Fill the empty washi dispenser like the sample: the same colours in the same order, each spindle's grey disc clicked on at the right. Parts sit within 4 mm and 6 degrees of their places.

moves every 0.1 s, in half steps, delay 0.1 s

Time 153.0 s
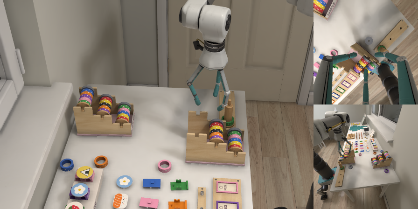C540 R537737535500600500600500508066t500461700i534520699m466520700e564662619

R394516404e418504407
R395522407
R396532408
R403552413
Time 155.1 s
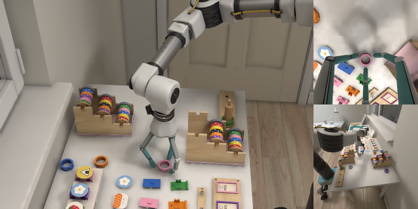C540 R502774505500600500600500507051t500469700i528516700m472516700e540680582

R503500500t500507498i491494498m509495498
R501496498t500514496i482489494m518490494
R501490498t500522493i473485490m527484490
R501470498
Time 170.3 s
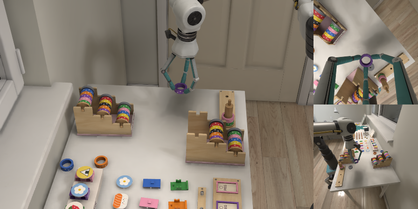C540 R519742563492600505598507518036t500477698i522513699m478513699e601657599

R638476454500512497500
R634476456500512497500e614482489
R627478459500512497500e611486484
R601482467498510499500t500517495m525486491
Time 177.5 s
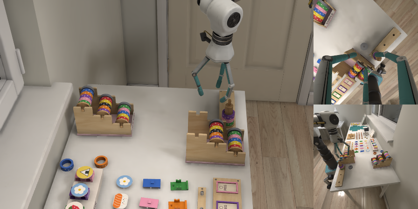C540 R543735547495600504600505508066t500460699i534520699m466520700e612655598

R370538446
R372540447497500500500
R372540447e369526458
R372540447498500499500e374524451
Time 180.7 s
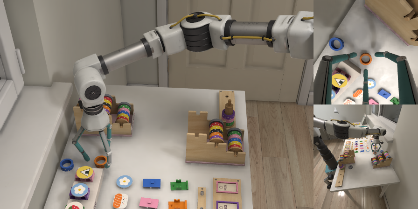C540 R450772511500600500600500507066t500461699i534520699m466520700e530679548

R507520498t500511500i490494500m511494500
R505514496t500511500i490494500m511494500
R504504498t500501500i498499500m503499499
Rt500508498i490495497m510494497
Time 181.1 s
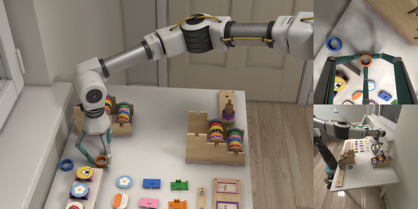C540 R451775511500600500600500507041t500473699i524514699m477513700e530681548

R503496500t500515496i481489494m519488493
R503492500t500521494i475485491m525485491
R507474500
R516452502
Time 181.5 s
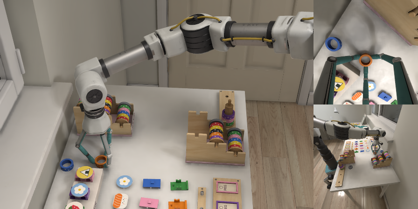C540 R451774511500600500600500507037t500474699i522513699m479512699e530681548

R539426512t500519494m523486491
R565412524
R594416534i477484491e557456594
R611426542
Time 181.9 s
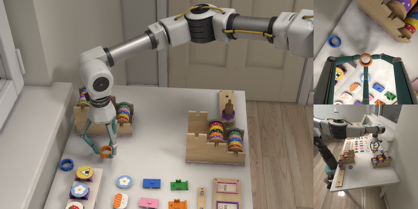C540 R457764514499600500600500507037t500475698i522514699m479513699e533676555

R623438544
R626444546
R629448546
R629448546
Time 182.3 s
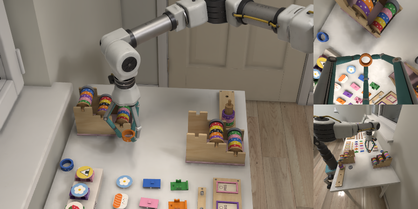C540 R476754521499600500600501507037t500475698i522514699m480513699e546670571

R629450546
R626448546
R628448547
R626448546i478483491m522485491
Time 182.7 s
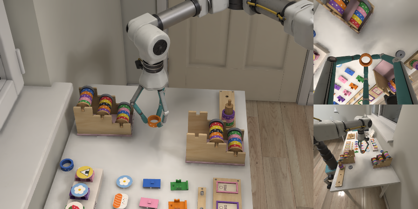C540 R497746529499600500600501507037t500475698i522514699m480513699e563666584

R629450546
R629450546
R629450546
R626450546
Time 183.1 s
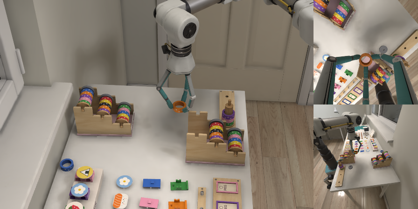C540 R517738536499600500600501507037t500474698i522513699m480512698e582661593

R626450546e645478525
R629454546
R630466547
R629484546
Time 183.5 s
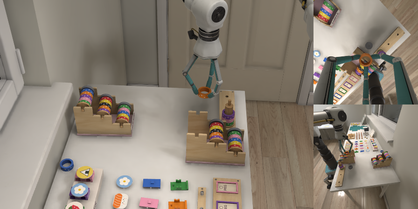C540 R538730544499600500600501507037t500474698i522513699m480512698e605657598

R615522540e648484485
R596560533e619488480
R563582520e569494485
R533586510e530498493
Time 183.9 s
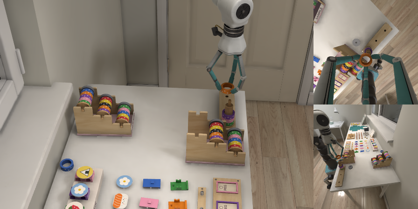C540 R556735551500600500600500507037t500474698i522513699m480512698e630654596

R513568503
R503550500
R501526498i478482491m521485492
hold
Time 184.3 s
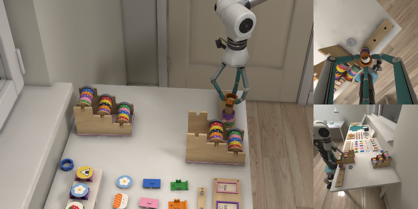C540 R558746552500600500600500507037t500474698i522513699m480512698e633653596

hold
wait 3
R500498497
hold
hold
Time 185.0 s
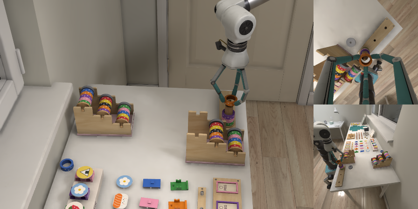C540 R558747552500600500600500507037t500474698i523512699m480512698e633653596

R500498497
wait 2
R497508498
R497520498
R497538498m520485493
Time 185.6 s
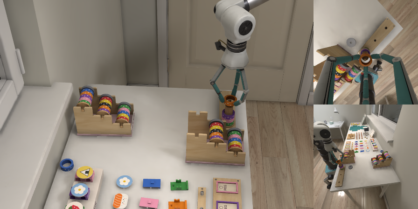C540 R558747552500600500600500507037t500474698i523512699m480512698e632653596

R498548496
R500546497
R501538498
R501522498
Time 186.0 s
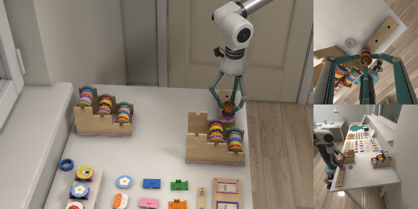C540 R557754552500600500600500507037t500474698i523512699m480511699e628654597

hold
hold
hold
R502502497t500514496i483487493m515489494
R502504497t500505499i494495498m505496498
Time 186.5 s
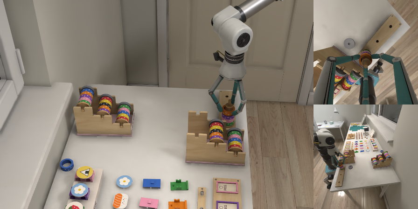C540 R557757552500600500600500507037t500474698i523512699m480511699e627654597

R502504497t500499500i501500500m499500500
Rt500499500i501501500m499501500
R501498498t500499500i502501500m499501500
R501494498t500498500i502501500m498501500
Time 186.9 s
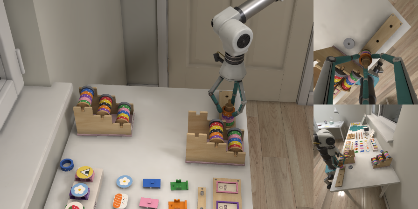C540 R557758552500600500600500507042t500471699i524513699m478512699e627654597

R501474498t500495500i505503500m494504500
R500450497500502500500t500489500i509505500m489506500e521502496
R488416493499506504500t500492501i508505501e534506496
R473396487496510509500
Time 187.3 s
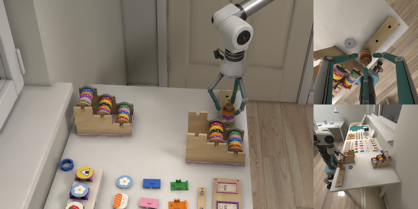C540 R557754552500600500600500507058t500463699i531517699m470517699e628653597

R442402473495512514500m498502501
R414426462493512515500
R385460453493512515500
R373488448493512512500
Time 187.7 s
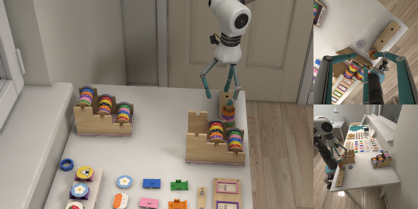C540 R547739547493600497600507500065t500461700i534519700m466520700e628655597

R370506446496512512500t500499500
R370518446496510512500
R371522444496510512500
R370524446495510514500
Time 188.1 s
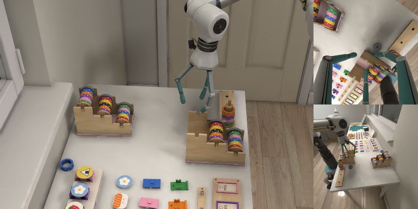C540 R525741539487599495599513494066t500460700i534519700m466520700e606657598

R373524446495510514500
R373524446495510514500
R373526446495510514500e394518467
R373524446495510514500e396516461
